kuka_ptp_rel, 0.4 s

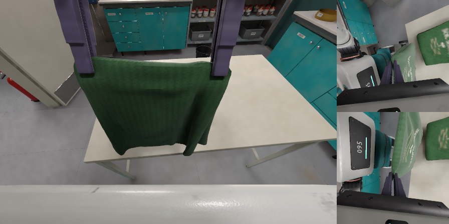R joints 124 22 -97 81 -31 113 -20, 327 -87 1215, -50 1 -87, 87 -2 -50, 7. L joints 129 27 -105 83 -30 116 -30, 332 141 1216, -50 2 -86, 86 -3 -50, 7. Torso joints 386. Base. Head 0 55. Camera 143 0 1344, 57 0 -82, 0 -100 0

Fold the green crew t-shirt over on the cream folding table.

R: GRIP(7.1)
L: GRIP(6.4)
SET_base({forward -17.8, left 1.6, turn_left -11.67})
